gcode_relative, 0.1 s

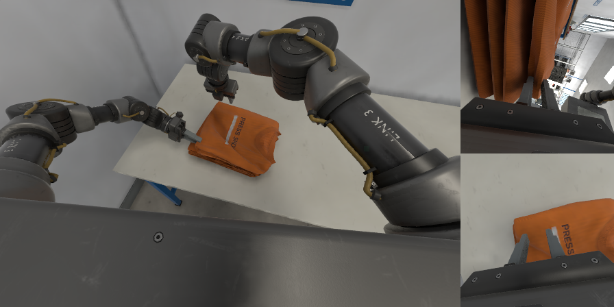R 642 70 181, 39 -12 -91, -29 -96 0, 36. L 489 173 85, -27 -91 -31, -8 -30 95, 17. Base. Head 5 60. Camera 117 6 646, 50 4 -87, 9 -100 0

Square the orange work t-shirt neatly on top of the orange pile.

T2 G91 G1 X0.2 Y0.4 Z-1.3 A0.0 B0.0 C0.0 S13.1
